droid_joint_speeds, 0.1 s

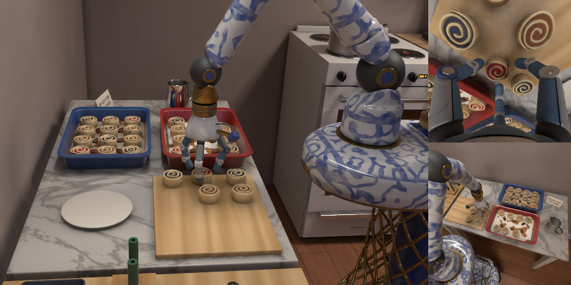R joints 8 36 8 114 -9 31 -8, 478 -9 53, 0 0 -100, 97 25 0, 62, tips 0 -39 146, 34 19 146, -33 19 146. Torso joints 551. Base. Camera 626 1088 631, -14 -90 -41, -99 14 5

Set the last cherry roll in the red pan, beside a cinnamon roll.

[0.00, 0.11, -0.03, 0.01, -0.03, -0.12, 0.00, 0.56, 0.000, 0.000, 0.000, 0.000, 0.000, 0.000, 0.000, 0.000, 0.000, 0.000, 0.000, 0.000, 0.00]
